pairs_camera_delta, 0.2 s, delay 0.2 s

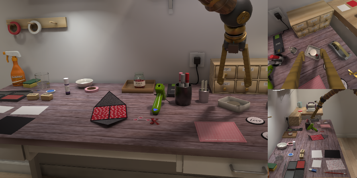R 410 -36 972, 28 66 70, 89 11 -45, 78. Camera 422, -5 -95 -31

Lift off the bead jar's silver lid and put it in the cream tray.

position x=-7 y=-14 z=-18 rotation rx=-0.3 ry=-0.2 rz=+0.2 grip=+12
